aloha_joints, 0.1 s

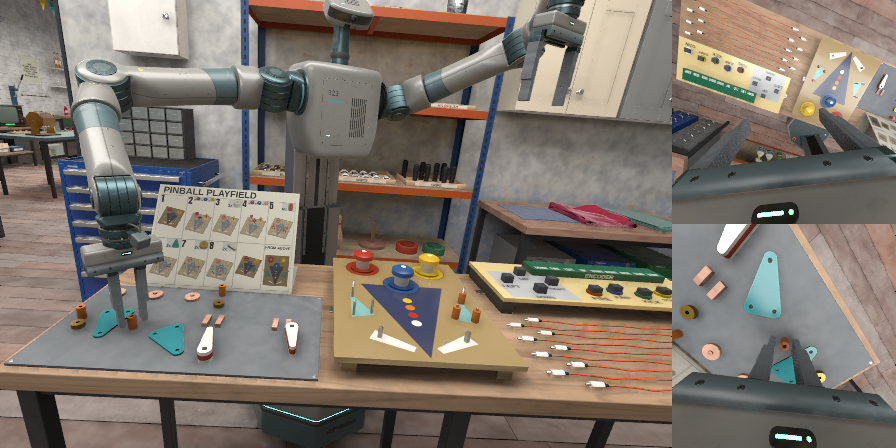R joints 58 85 -93 93 -95 55 -5, 407 -649 27, 0 0 -100, 26 -97 0, 30. L joints 120 35 -98 83 -66 103 -131, 632 229 533, 0 0 -100, 0 -100 0, 128. Torso joints 834. Base. Camera 1130 -598 452, -82 48 -30, 48 87 7
[2.101, 0.608, -1.703, 1.449, -1.160, 1.794, -2.282, 1.00, 1.011, 1.482, -1.629, 1.623, -1.662, 0.957, -0.089, 0.23, 0.834, 0.000, 0.000, 0.000]

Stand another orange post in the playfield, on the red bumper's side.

[2.101, 0.609, -1.703, 1.450, -1.159, 1.794, -2.282, 1.00, 1.003, 1.477, -1.632, 1.617, -1.664, 0.945, -0.087, 0.23, 0.834, 0.000, 0.000, 0.000]
